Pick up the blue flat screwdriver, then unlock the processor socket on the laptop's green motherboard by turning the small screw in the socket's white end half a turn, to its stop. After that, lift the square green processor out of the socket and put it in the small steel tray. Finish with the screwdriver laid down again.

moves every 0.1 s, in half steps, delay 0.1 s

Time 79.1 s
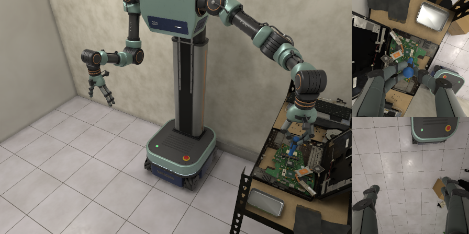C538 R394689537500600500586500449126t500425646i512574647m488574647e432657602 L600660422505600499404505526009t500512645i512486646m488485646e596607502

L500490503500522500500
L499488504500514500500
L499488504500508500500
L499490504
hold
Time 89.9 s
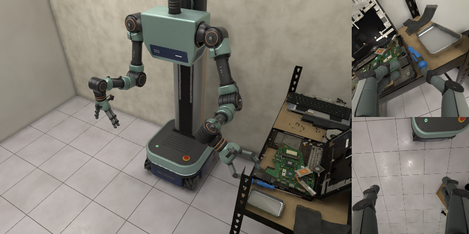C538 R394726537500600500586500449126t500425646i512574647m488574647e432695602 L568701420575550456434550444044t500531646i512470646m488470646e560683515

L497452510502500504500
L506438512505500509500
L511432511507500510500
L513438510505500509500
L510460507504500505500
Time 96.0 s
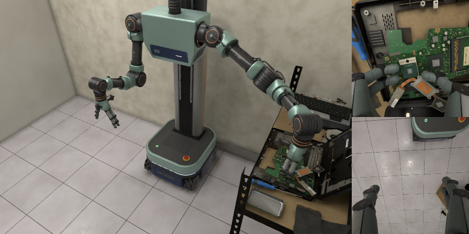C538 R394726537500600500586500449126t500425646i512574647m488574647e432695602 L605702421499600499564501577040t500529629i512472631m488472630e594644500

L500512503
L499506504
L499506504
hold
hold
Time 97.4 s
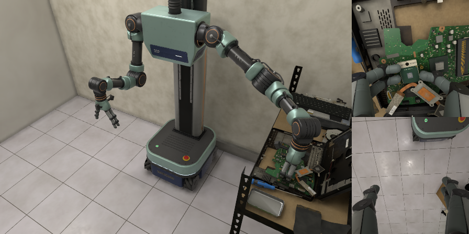C538 R394726537500600500586500449126t500425646i512574647m488574647e432695602 L605705421499600499564502577032t500525629i512475630m488476630e593646500

L500496503t500498500m500505500
Lt500502500i500502500m500501500
Lt500499499i500505500m500502499
hold
Lt500497499i500504500m500503499
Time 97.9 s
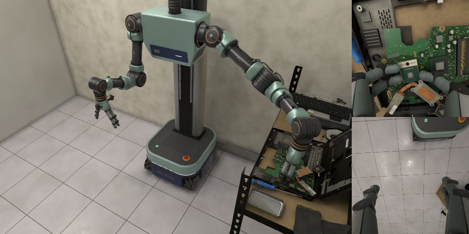C538 R394726537500600500586500449126t500425646i512574647m488574647e432695602 L605705420499600499564502577031t500525629i512475630m488478631e593646500

Lt500498499
L500496503
L500494503
L500492503
L500492503
L500492503501500506500
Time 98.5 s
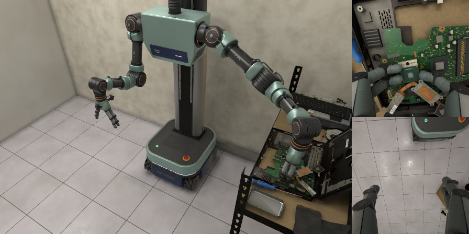C538 R394726537500600500586500449126t500425646i512574647m488574647e432695602 L605704420499600499564502577030t500525629i512477631m488478631e593645500

L502492501504500511500
L502492501508500516500
L502494501508500516500
L500494503506500515500
L502494501506498512500
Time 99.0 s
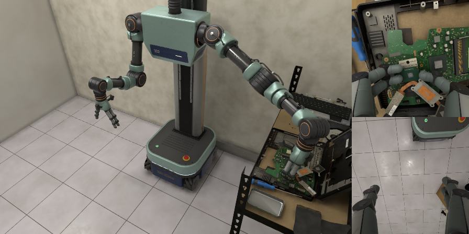C538 R394726537500600500586500449126t500425646i512574647m488574647e432695602 L605703420488599503564505577030t500525629i512478630m488478631e588643494

L504494501504498511500
L496496505504502508500e467446464
L494496505
L494496505
L496498505
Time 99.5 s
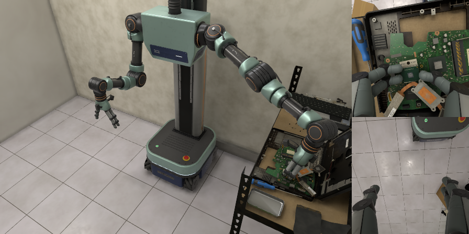C538 R394727537500600500586500449126t500425646i512574647m488574647e432695602 L605703420480598507564508577030t500525629i512478630m488478631e581632486

L495498506
L492496507
L491494508
L492494507
L494496508
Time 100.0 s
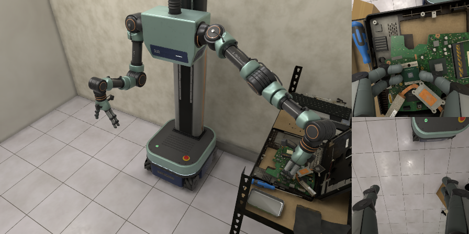C538 R394726537500600500586500449126t500425646i512574647m488574647e432695602 L604703421480598507564507577030t500525629i512478630m488478631e584639490

L496496505
L498496503
hold
hold
hold
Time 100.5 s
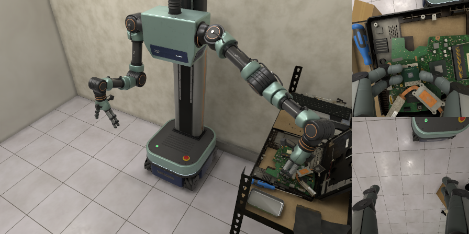C538 R394726537500600500586500449126t500425646i512574647m488574647e432695602 L603702421480598507564507577030t500525629i512478630m488478631e585640491

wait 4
L496494505
L495492506498498496500
L498486506496498489500
L495482506492500484500
L492478507491500483500
L492478507492500484500
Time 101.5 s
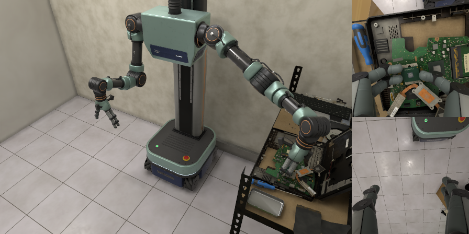C538 R394726537500600500586500449126t500425646i512574647m488574647e432695602 L602700422487599504563505577030t500525629i512478630m488478631e591643497

R499500502 L495476504493500487500
L496478502493500490500
hold
L500494503
L500496503500500500500
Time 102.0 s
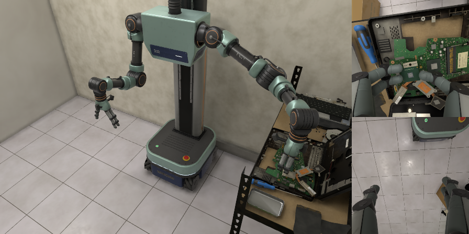C538 R394727537500600500586500449126t500425646i512574647m488574647e432695602 L601696422498600498564502577030t500525629i512478630m488478631e598642502

hold
hold
hold
L499492502500502500500
L496486499498506499500
L486478489497518498500
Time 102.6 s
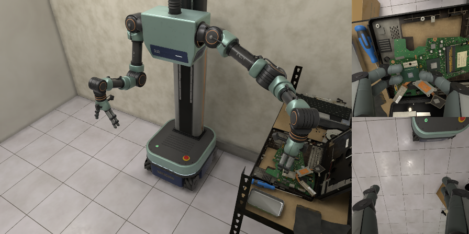C538 R394727537500600500586500449126t500425646i512574647m488574647e432695602 L601695422498600499565502576030t500525629i512478630m488478631e597642502

L476470476495534496500
L462466461492554497500
L449464448491572495500
L444464442490580493500
L442462438490582490500
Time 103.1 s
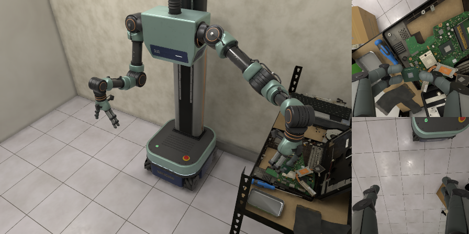C538 R394727537500600500586500449126t500425646i512574647m488574647e432695602 L592688412499600493592503540030t500525629i512478630m488478631e589644495

L442462438489584489500i500501499m500504498
L442462440488584486500t500497499
L446464443488578486500i500502499
L450466447491572485500t500496499
L462474461494554488500
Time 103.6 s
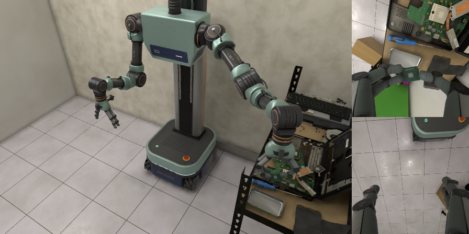C538 R394727537500600500586500449126t500425646i512574647m488574647e432695602 L578679395502599483595493469029t500525629i512478630m488479631e570640483

L476482479496534492500
L489490491497518498500t500497499i500501500m500504499
hold
Lm500503499
hold
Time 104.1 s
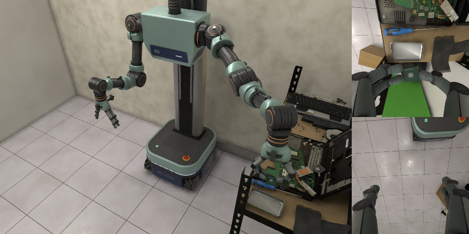C538 R394726537500600500586500449126t500425646i512574647m488574647e432695602 L574676390502598481585488449029t500525630i512478630m488479631e563634479

L499498502
R499508502e498508499 L499506502e496506499
R499524502e498524499 L498522503e497524500
R500540503e500538500 L499538504e497540500
R500550503e502544501 L499548504e497546500
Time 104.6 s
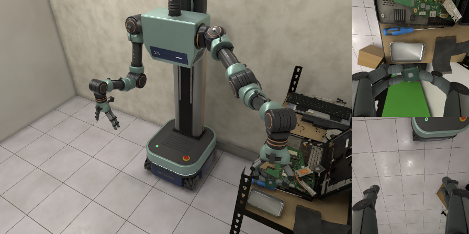C538 R394730537500600500586500449126t500425646i512574647m488574647e432697602 L573680390502598481585488449029t500525630i512478630m488478631e562636479

R500552503e502544501 L499550504e497546500
R500544500e500542500 L500542503e497542500
R499542502e500542497 L500540503e498542499
R499536502e498542496 L500532503e497538498
R499524502e496538495 L499522504e497534498
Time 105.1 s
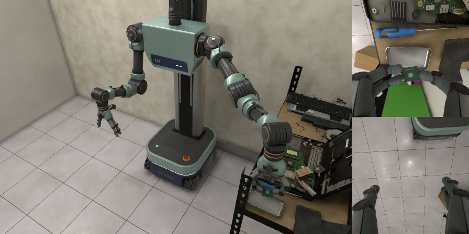C538 R394743537500600500586500449126t500425646i512574647m488574647e432709602 L574693390502598481585488449029t500525630i512478630m488478631e563648479

R500508500
hold
hold
hold
hold
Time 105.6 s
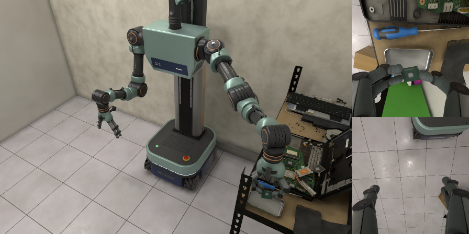C538 R394745537500600500586500449126t500425646i512574647m488574647e432714602 L574695390502598481585488449029t500525630i512478630m488478631e563652479

L500510503
L500520503
L503530502498498499500
L503532502
L503530502500498500500
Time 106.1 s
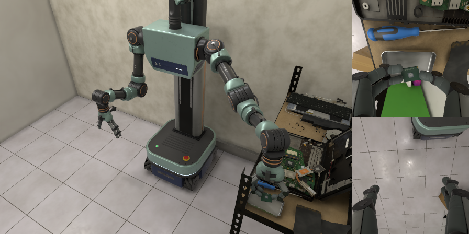C538 R394745537500600500586500449126t500425646i512574647m488574647e432714602 L574700390502598480585488449029t500525630i512478630m488478631e563654480

L502522504500498500500
L499514504
L499510504
L499506502
L500504503
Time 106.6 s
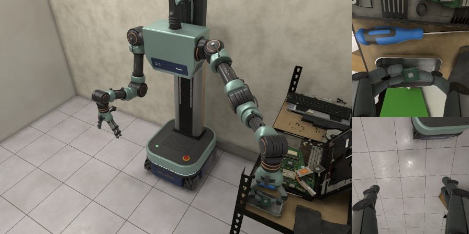C538 R394745537500600500586500449126t500425646i512574647m488574647e432714602 L574705390503598480586488450029t500525630i512478630m488478631e563656480

hold
hold
hold
Lt500498499i500500501m500502499
Lt500499500i500501500m500501500
Lt500502500i500498500m500498500
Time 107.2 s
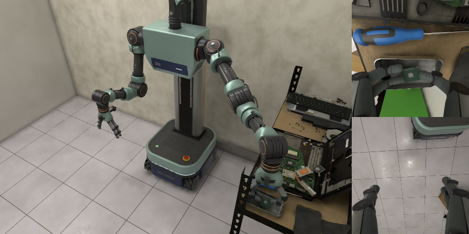C538 R394745537500600500586500449126t500425646i512574647m488574647e432714602 L575706390503598480586488450029t500525630i512478631m488478631e563657480

Lt500503500i500497500m500497500
hold
Lt500501500m500497500
hold
hold
L498494503
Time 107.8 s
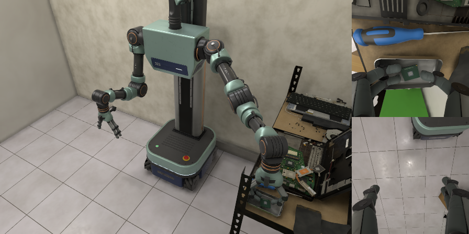C538 R394745537500600500586500449126t500425646i512574647m488574647e432714602 L575706390503598480586488450035t500527630i512475631m488475631e563657480

L498490503
L499484502
L500478503
L502468507t500506500i500493500m500494499
L504454511
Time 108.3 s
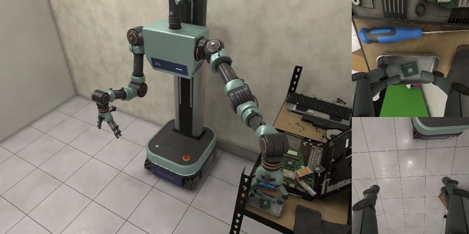C538 R394745537500600500586500449126t500425646i512574647m488574647e432714602 L574703390503598480586488450035t500527630i512475631m488474631e563656480

L506440515
L508428519m500497500
L510430520
L509440517
L503458512
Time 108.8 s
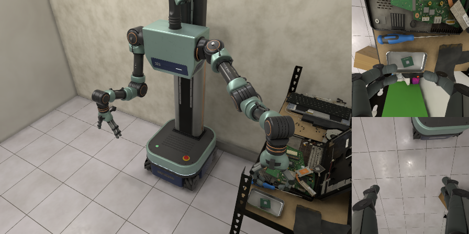C538 R394745537500600500586500449126t500425646i512574647m488574647e432714602 L577687394503598480586487450047t500533630i512468631m488468630e567654481

L500478507
hold
L500498503
hold
hold
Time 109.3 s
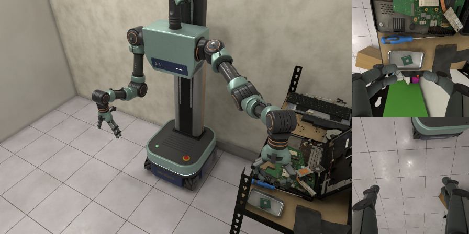C538 R394745537500600500586500449126t500425646i512574647m488574647e432714602 L577684394503598480586488450048t500533630i512468631m488468630e567653481

hold
hold
hold
hold
hold
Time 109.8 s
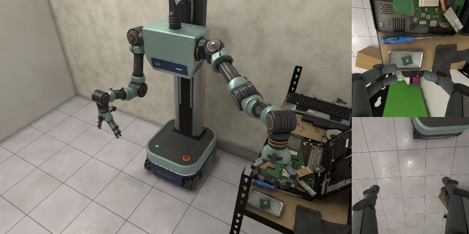C538 R394745537500600500586500449126t500425646i512574647m488574647e432714602 L577684394503598480586488450048t500533630i512468631m488468630e567653481

done
